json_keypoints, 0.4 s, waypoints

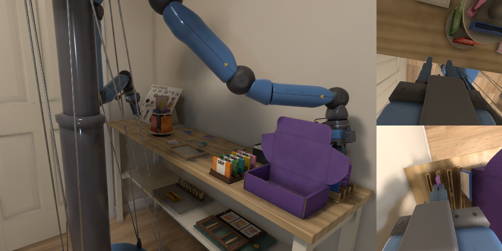R 362 -751 941, -7 -21 -97, -95 31 0, 3. L 418 318 972, 29 -8 -95, -30 -96 -1, 36. Base. Camera -573 -799 1253, 78 58 -23, 60 -80 2
{"right": {"points": [370.4, -725.1, 1057.4, 372.4, -754.4, 940.5, 350.7, -747.2, 940.6]}, "left": {"points": [383.9, 327.8, 1087.0, 410.1, 291.2, 972.3, 426.6, 344.5, 972.6]}, "base": [0.0, 0.0, 0.000]}

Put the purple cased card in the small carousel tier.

{"right": {"points": [373.2, -704.0, 1094.6, 376.8, -731.5, 977.4, 357.1, -726.1, 977.3]}, "left": {"points": [383.8, 328.1, 1086.9, 410.0, 291.6, 972.2, 426.5, 344.8, 972.5]}, "base": [0.2, 0.2, 0.000]}
